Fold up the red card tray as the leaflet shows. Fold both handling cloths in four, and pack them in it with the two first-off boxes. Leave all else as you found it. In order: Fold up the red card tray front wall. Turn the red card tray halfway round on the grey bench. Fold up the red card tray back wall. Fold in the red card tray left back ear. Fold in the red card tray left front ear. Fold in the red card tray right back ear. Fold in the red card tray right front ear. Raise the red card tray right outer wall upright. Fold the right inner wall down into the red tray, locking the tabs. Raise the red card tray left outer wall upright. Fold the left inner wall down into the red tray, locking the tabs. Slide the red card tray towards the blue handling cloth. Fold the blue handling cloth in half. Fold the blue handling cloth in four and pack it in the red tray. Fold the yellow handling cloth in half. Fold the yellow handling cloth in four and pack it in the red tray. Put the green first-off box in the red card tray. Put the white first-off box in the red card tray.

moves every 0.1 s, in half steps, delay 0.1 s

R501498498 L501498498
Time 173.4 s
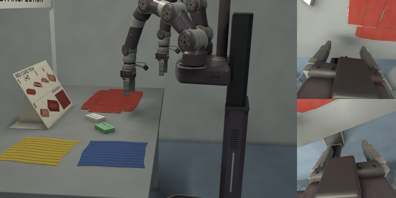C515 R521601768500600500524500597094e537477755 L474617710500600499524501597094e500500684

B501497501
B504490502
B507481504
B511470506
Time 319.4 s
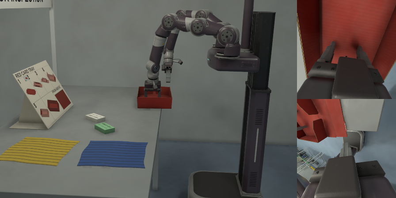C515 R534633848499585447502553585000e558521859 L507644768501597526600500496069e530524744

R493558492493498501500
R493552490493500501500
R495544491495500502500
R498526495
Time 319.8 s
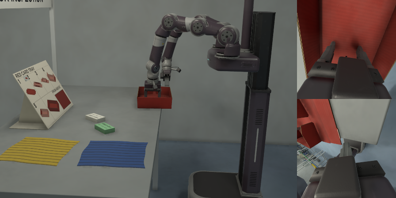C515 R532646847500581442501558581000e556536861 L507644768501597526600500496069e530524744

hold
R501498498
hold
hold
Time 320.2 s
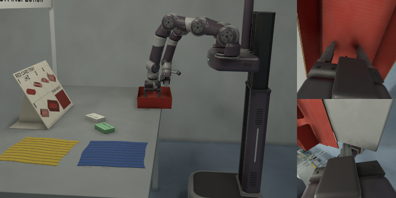C515 R532649846500581441500559581000e556540861 L507644768501597526600500496069e530524744

hold
R499498497
R496498498
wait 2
R501498498
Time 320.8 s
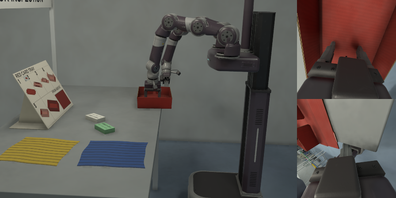C515 R532649846500581441500559581000e556540860 L507644768501597526600500496069e530524744

hold
R501502494
R500508485
R500510476
R500504471
R500490476
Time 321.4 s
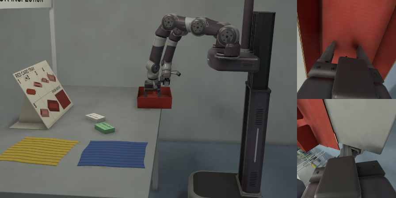C515 R532651844500581441500559581000e555541859 L507644768501597526600500496069e530524744

R500476487
R499466493
R500456491
R500448487
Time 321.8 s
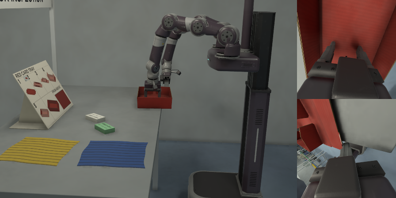C515 R532647841499581442500558581000e554536858 L507644768501597526600500496069e530524744

R499444482
R500442476
R500442471
R499442464498500499500
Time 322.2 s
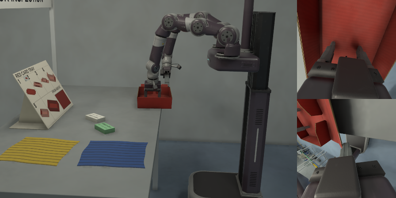C515 R532635837499581442500558581000e554525855 L507644768501597526600500496069e530524744

R499446460
R494452455
R486460454
R471468454500500500500
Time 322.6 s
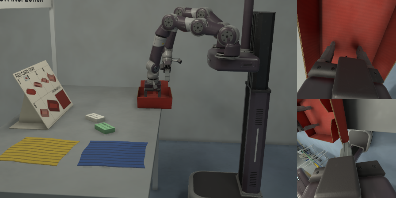C515 R531625830500581442501558581000e554514849 L507644768501597526600500496069e530524744

R455476455503500499500
R445480457504500500500
R440484457506500501500
R442488458508500501500
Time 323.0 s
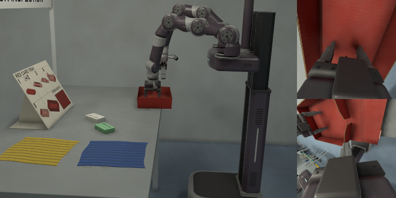C515 R523619820500582443501557582000e551509840 L507644768501597526600500496069e530524744

R450492460509500500500
R461494465509500500500
R474496471506500501500
R485500480510500502500
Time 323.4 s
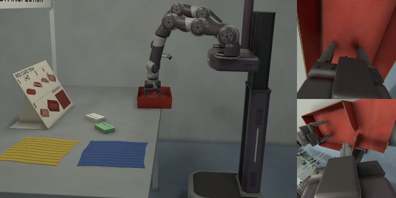C515 R512617812500586449501551586000e547509831 L507644768501597526600500496069e530524744

R493502490519500502500
R500504496527500499500
R502504496531500499500
R500506496533500500500
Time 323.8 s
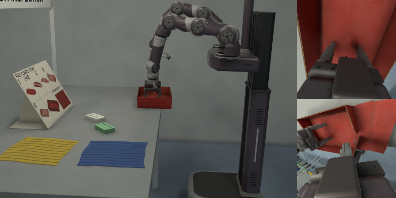C515 R510618809500592460500540592000e546506825 L507644768501597526600500496069e530524744

R500506496533500500500
R500504496526500501500
hold
R499500497504500500500
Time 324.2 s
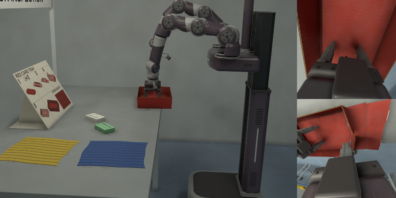C515 R510619808500598481500519598000e546503816 L507644768501597526600500496069e530524744

hold
hold
hold
R502502514493500501500 L504502500499498502500
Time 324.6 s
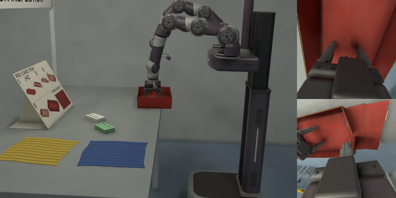C515 R510619808500599483500517599000e546503816 L507644768501597526600500496069e530524744

R506508531485500500500 L505484504499494502500
R507510543480500500500 L503466517
R509510548478500501500 L505454527502496501500
R510516551478500501500 L508454536
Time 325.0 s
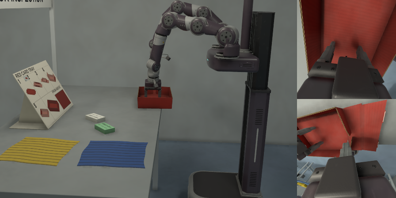C515 R510621814500597474501526597000e546505823 L507641769500597525600500499070e531520745

R510524551478500501500 L507456547504500500500
R512536547479500502500 L505458551
R513544543480502500500 L505458553504500500500
R513546539483502499500 L507464558
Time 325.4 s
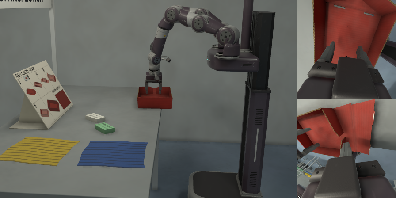C515 R512626825500591458500542591000e547514836 L508632779500596527600500499070e535513750

R512546536484500501500 L507474562504500500500
R510548526488500501500 L504484568504500500500
R506548516491500500500 L505494571504500500500
R504546506493500501500 L505500571504500500500
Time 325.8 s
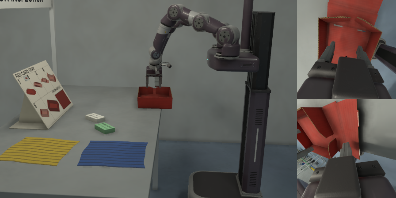C515 R514636833500585447500553585000e547528846 L509626792500596530600500500070e540511756

R501540503 L503500570506500501500
R502524501 L504498568
R501508498500500500500 L505500562504502500500
L505512553
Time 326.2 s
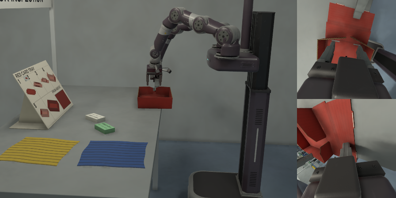C515 R515644834500583444500556583000e547537849 L509626808500595532600501500070e543516763

L502524545504500500500
L499530535
L501530527
L500518513
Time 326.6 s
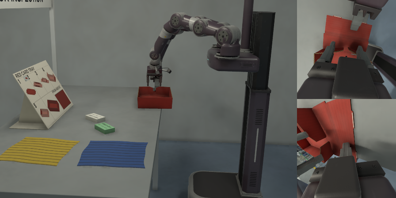C515 R515644834500582443500557582000e547538849 L510631818500594534600500499070e544524768

hold
hold
hold
L500500500
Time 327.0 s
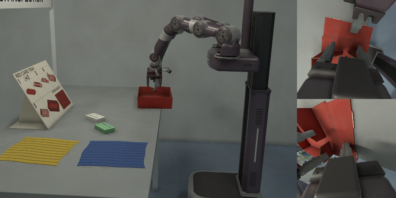C515 R515644834500582443500557582000e547538849 L510633820500594534600500499070e544527769

L501506494
R501508498 L500518485
L500526471
L499526460
